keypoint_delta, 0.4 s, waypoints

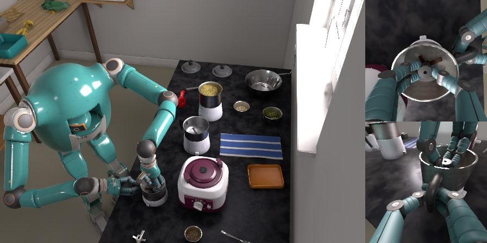R -265 1195 866, 87 41 27, 29 1 -96, 0, tips 0 0 142, 12 0 144, -12 0 145. L -195 1165 843, 0 100 0, -81 0 58, 17, tips 0 17 145, 12 -16 146, -12 -17 146. Base. Camera 1244, -4 69 73, 100 6 0

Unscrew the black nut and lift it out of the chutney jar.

R500500501499501500499501500t500524481i500478486m500476485 L500499497508501474490500527t500470484i500523490m500522490 B500500500
